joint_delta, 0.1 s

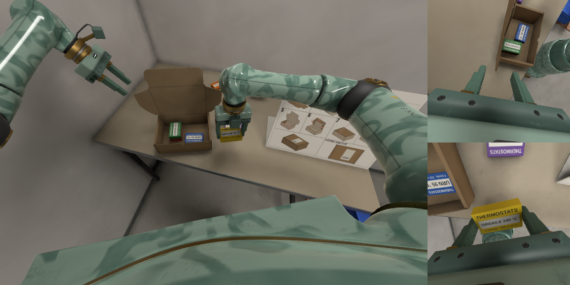R joints 77 33 -82 105 117 -114 111, 427 -127 909, -11 0 -99, -5 -100 1, 81. L joints 85 29 -59 49 133 -116 -38, 621 225 1020, -4 -48 -87, -100 9 0, 50. Torso joints 330. Base. Camera 137 -12 1350, 51 -9 -85, -17 -98 0

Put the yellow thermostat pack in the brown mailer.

R511405505409494494515498
